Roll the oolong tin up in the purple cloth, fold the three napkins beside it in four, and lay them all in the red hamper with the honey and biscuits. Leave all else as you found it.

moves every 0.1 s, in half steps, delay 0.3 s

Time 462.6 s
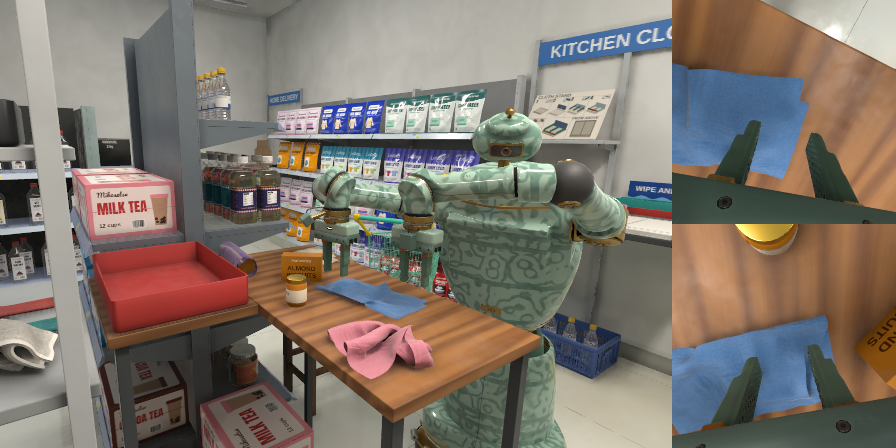C511 R500580491500600500428501569045e495537562 L546580473500600501572500431045e615519451

L500498500
hold
hold
R516500481 L482500524
R531500460 L463500549
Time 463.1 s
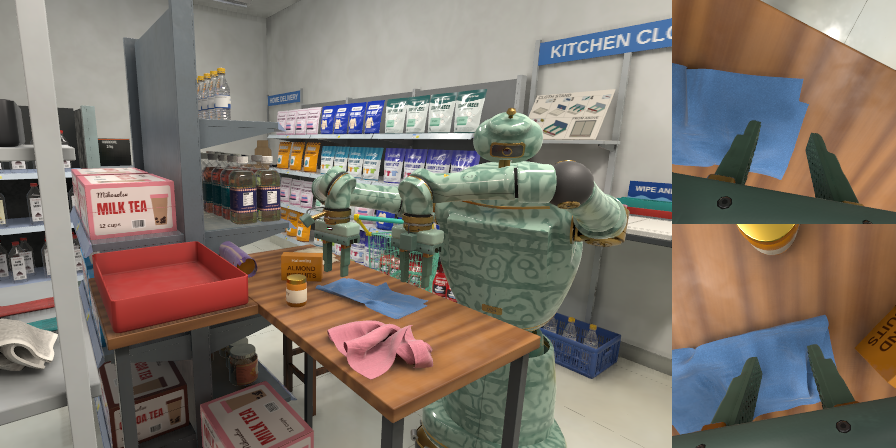C511 R500580490500600500428500570045e495537562 L546580473500600501572500431045e615519451

R534502456500498500500 L458502556
R531504460 L462504550e460526540
R527506466 L466506544e463538532
R523508471498498501500 L470510538499500503500e468538528
R521512477 L470514533
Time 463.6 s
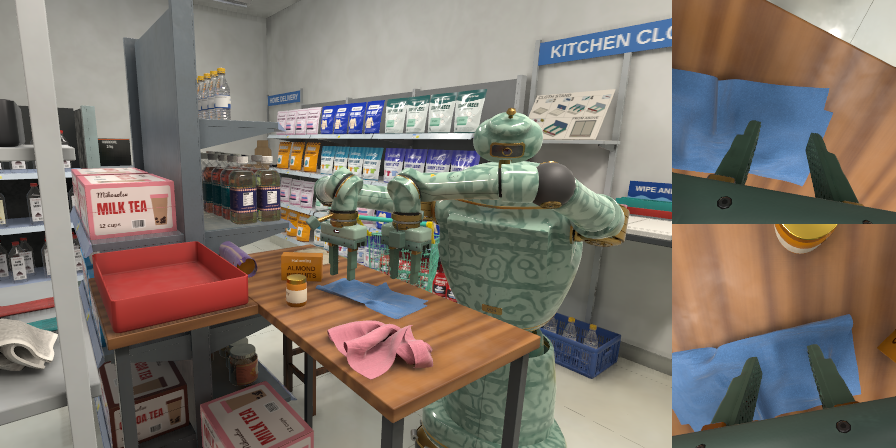C511 R505581484500600500428500569045e497537555 L540581481501600501572500431045e609520458

R517518483 L472518528
R513524489 L477522522
R510526492 L484524513e480560510
R507522495 L491524506e488562498
R504520499 L497522499e496534495
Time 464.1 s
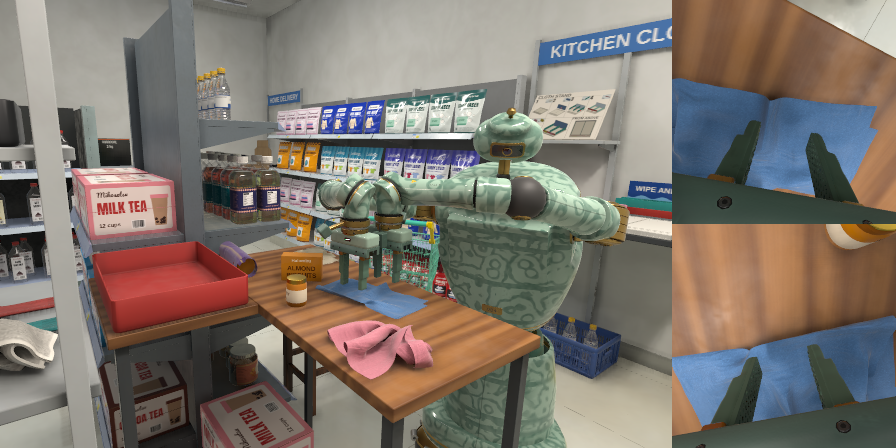C511 R511585476500600500427500569045e499540546 L531585491500600500572500431045e599530469

R503518501 L501518502
R501516502 L503516501
R500514500500500500497 L502516499
R501512502500500500496 L500514500
R501508502 L500508500
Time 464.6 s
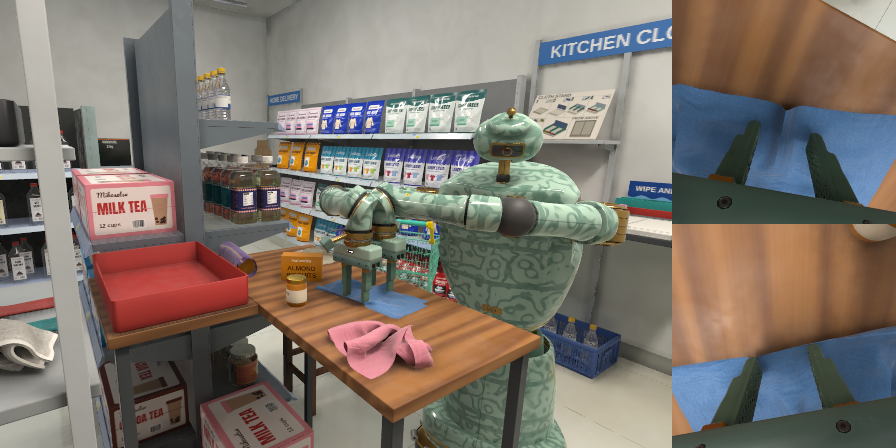C511 R512591475500600500427500569045e499543546 L529590493500600500572500431045e598539468

R501504502500500500503 L501502502500498500497
hold
hold
hold
hold
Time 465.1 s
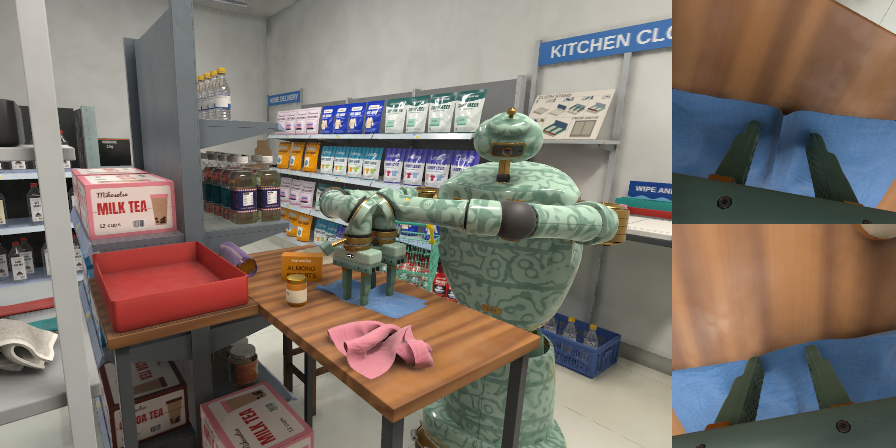C511 R512593475500600499427501569044e499544546 L529593493500600500573500432042e598541468

R501504502501500502494 L500502500500500500496
hold
hold
R500504500502500499500
R501504502502500499495 L500502500498500501495
hold
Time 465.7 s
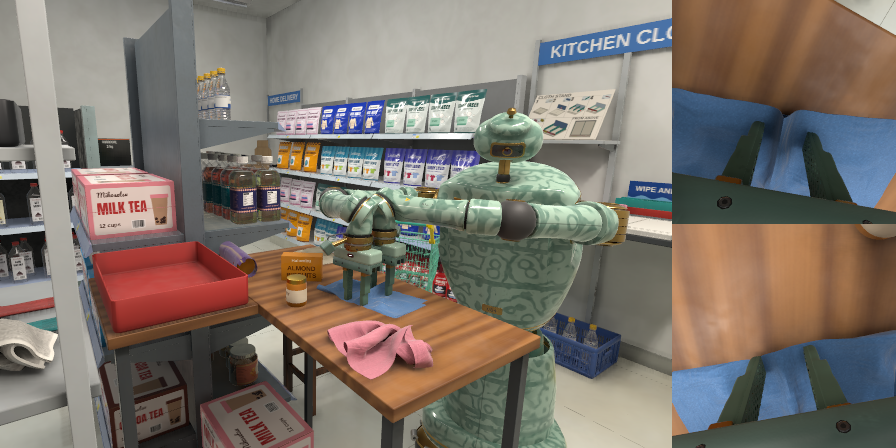C511 R512593475500600499427500569038e499544546 L529593493500600501573501432038e598541468

hold
hold
R500504500500500500495 L502502499499500498495
hold
hold
hold
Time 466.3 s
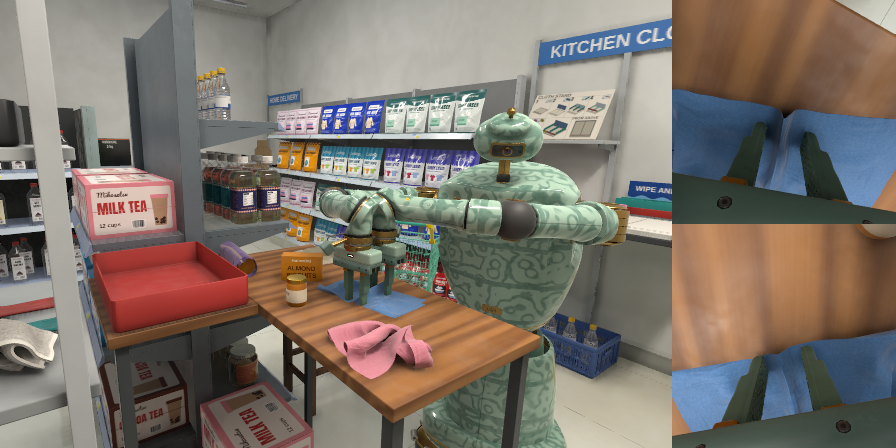C511 R512593475500600500427500569028e499544546 L529593493499600500573500432028e598540468

R499504503501500502495 L500502500500502500494
hold
L500502500500500500500
hold
R501504502502500499497 L502502499500500500497
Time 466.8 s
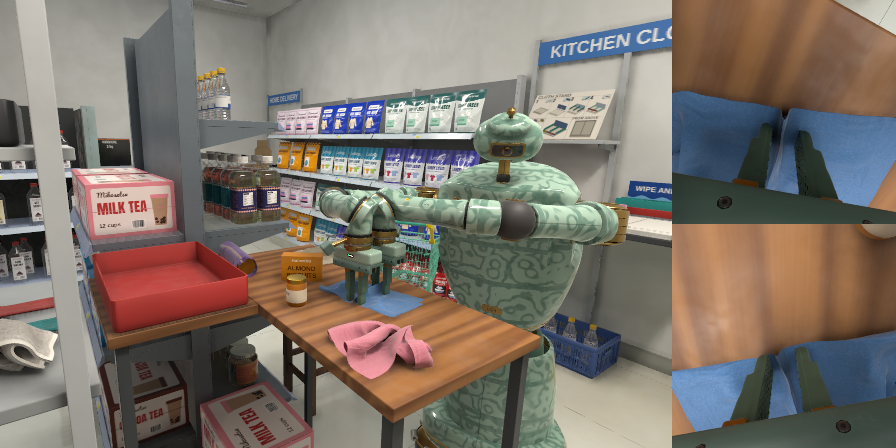C511 R512593475500600500427500569023e499544546 L529593493500600500572500431023e598541468

hold
L500502500
hold
R498504501500500500496 L500502500500500500497
hold
hold
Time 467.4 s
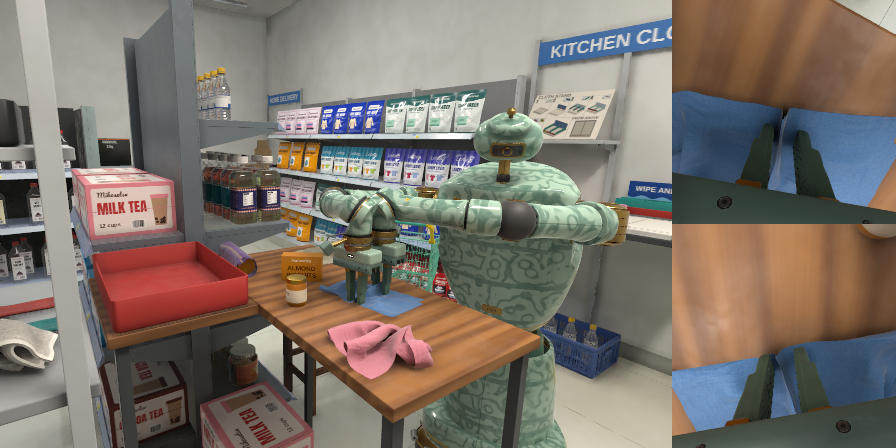C511 R512593475500600500427500569021e499544546 L529593492500600500572500431020e598541468

R501504502
R501504502501500502496 L500502500498500501496
hold
hold
hold
R500504500500500500494 L500502500500498500495
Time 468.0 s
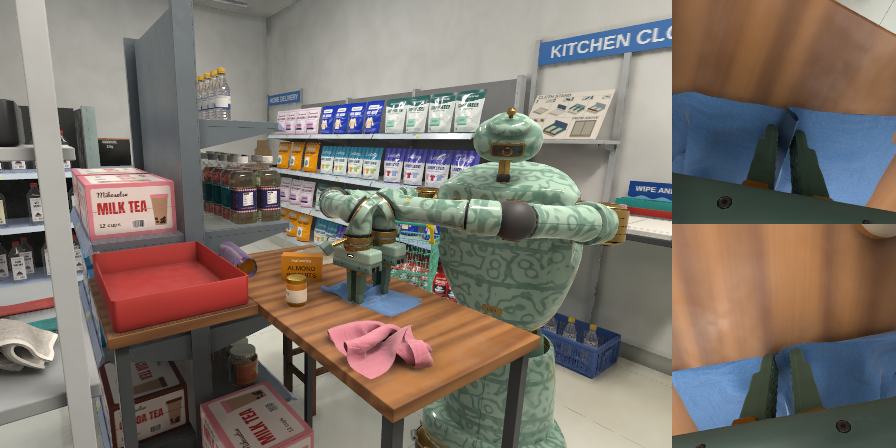C511 R512593475500600500427500569013e499544546 L529593493499600500572500431013e598541468

hold
R499504503502500499503
hold
R500504500500500500495 L502502499499500498495
hold
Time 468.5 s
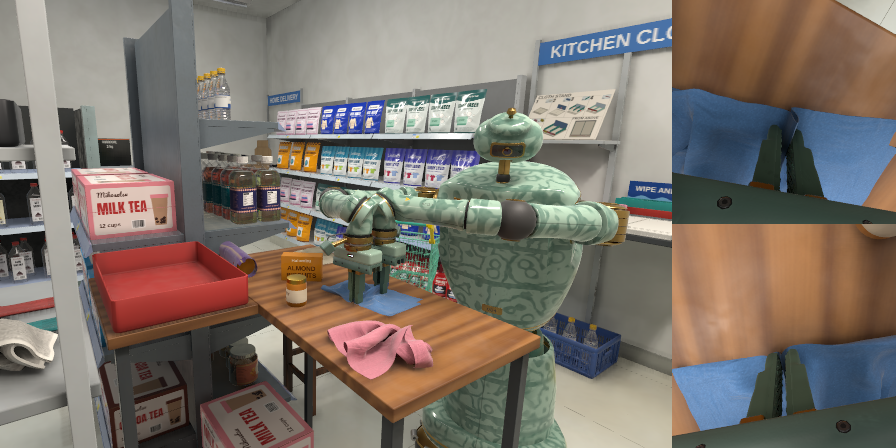C511 R512593475500600500427500569006e499544546 L529593493499600500573500432007e598540468

hold
L500502500
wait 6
R502494499 L502492499
R503484497 L503480497
R503474497 L505472496
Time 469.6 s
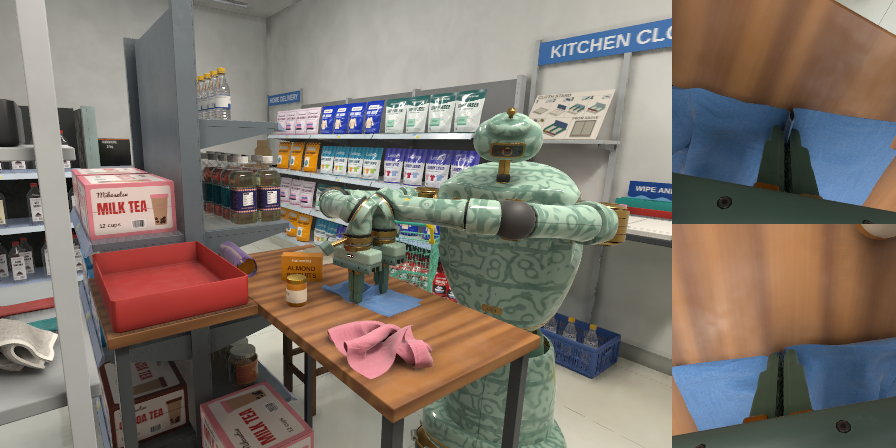C511 R512593475500600500427500569003e499544546 L529593493500600500573500432002e598540468

R504470499 L506472498
R504472499 L504472499
R503476497 L503474497
R501484497
L502494499
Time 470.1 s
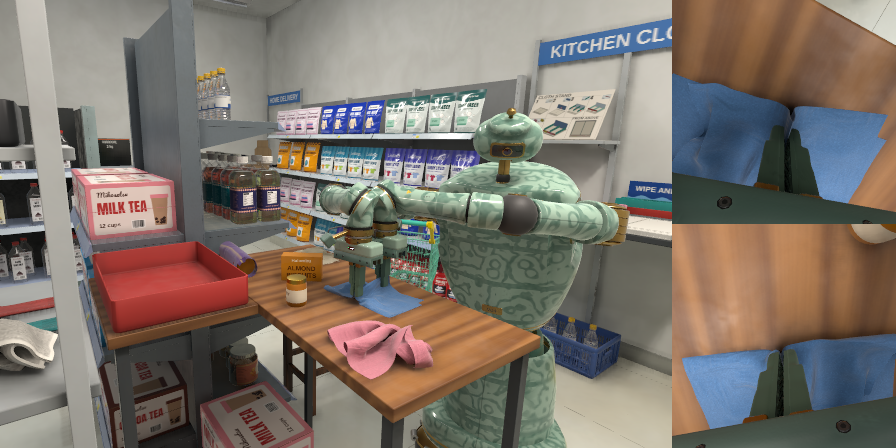C511 R513587474500600500427500569003e499541545 L530588492500600500573500431002e598538468

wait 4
R503500501
hold
hold
hold
R505486496501504502500 L505484496501504502500
R508472493501508502500 L512470491501508502500
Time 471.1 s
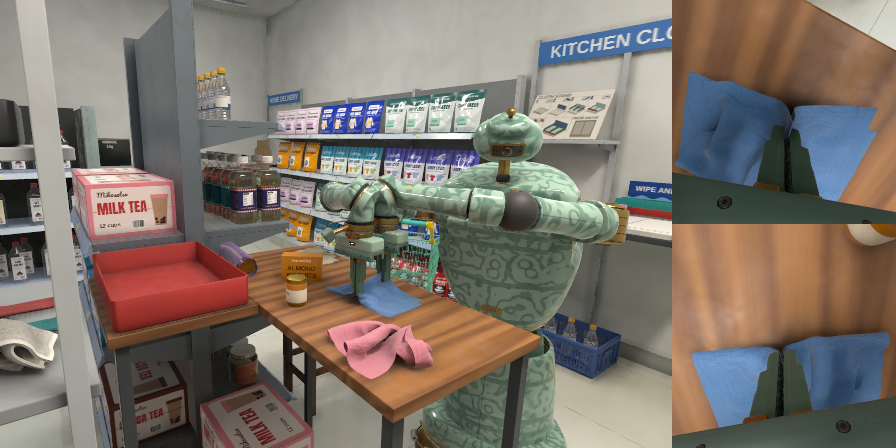C511 R513585474500600500427500569003e500540544 L530585491500600500573500432002e599536468

R510464492500508500500 L515464490500508500500
R509464494500508500500 L516466491499508498500
R507466497500508500500 L514466492500508500500
R507466497500508500500 L513466490500510500500
R507466497500510500500 L513466490502510499500
